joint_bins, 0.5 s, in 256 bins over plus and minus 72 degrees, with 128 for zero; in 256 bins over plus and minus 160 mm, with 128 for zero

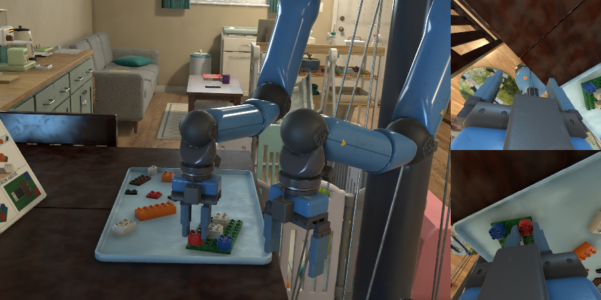R joints -19 21 75 0 -96 -20, 538 -57 42, 0 0 -100, 63 -78 0, 30. L joints 0 17 91 0 -109 0, 536 218 100, 0 0 -100, 0 -100 0, 94. Torso joints 843. Base. Camera 1182 784 547, -62 -73 -29, -77 64 4

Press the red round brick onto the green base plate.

128 128 126 128 130 128 49 128 128 128 128 128 128 255 128 128 128 128
